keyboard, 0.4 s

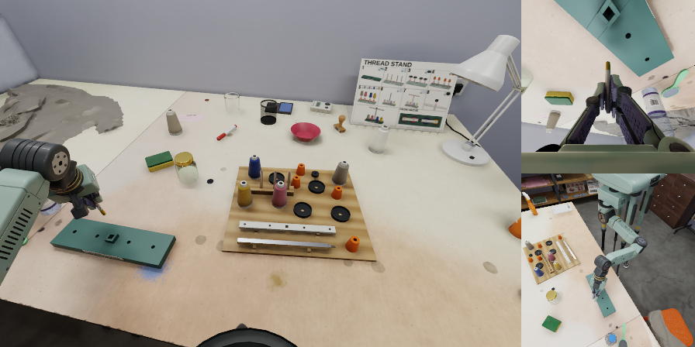R -453 474 414, -25 88 40, -85 0 -53, 7. Base. Camera 1346, 0 67 74, 100 0 0

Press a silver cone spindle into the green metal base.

> a71 f12 s26 q10 x7
